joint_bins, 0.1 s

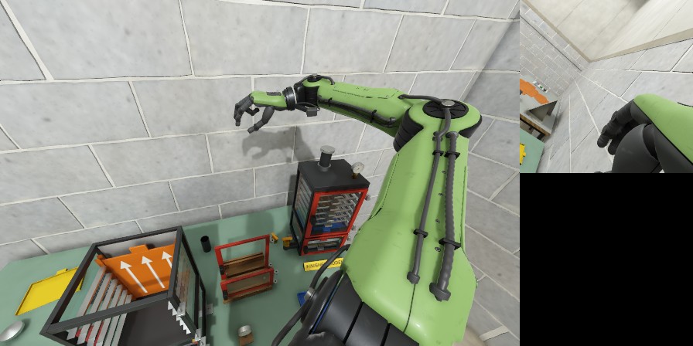R joints 0 111 80 57 98, 510 -410 1308, 48 38 -79, 50 62 61, 29, tips 15 25 124, 24 69 125, 6 69 125, -10 41 66. Torso joints 707. Base. Head -46 34. Camera 112 -64 1481, 58 -60 -56, -72 -70 0

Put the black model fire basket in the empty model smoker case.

128 128 128 128 128 78 128 128 128 128 128 128 128 128 128 128 128 128 128 128 128 140 128 128
